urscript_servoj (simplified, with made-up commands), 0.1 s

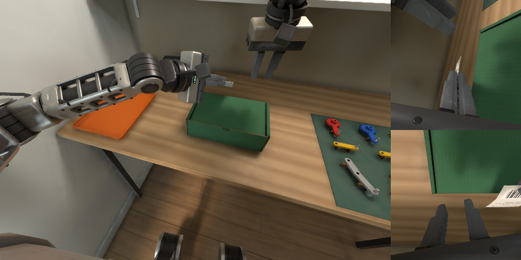R joints 112 23 -101 80 -77 88 -130, 520 -99 184, 14 -2 -99, -10 99 -3, 26. L joints 63 42 -66 117 45 -39 139, 508 5 160, 61 -71 -36, -46 5 -88, 0. Torso joints 320. Base. Head 9 49. Camera 117 12 390, 65 11 -75, 16 -99 0
right: servoj([1.9604, 0.4048, -1.7678, 1.4016, -1.3384, 1.5319, -2.2726])
right: rq_move(195)
left: servoj([1.0959, 0.7328, -1.1458, 2.0382, 0.7892, -0.6866, 2.4269])
left: rq_move(254)
set_torso([0.320])
set_base([0.000, 0.000, 0.0000])
set_head([0.1598, 0.8484])

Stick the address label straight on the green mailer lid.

right: servoj([1.9594, 0.4046, -1.7684, 1.4025, -1.3395, 1.5305, -2.2716])
left: servoj([1.0621, 0.6423, -1.1533, 2.1131, 0.6424, -0.7886, 2.5418])
set_base([0.000, 0.000, 0.0003])
set_head([0.1570, 0.8465])
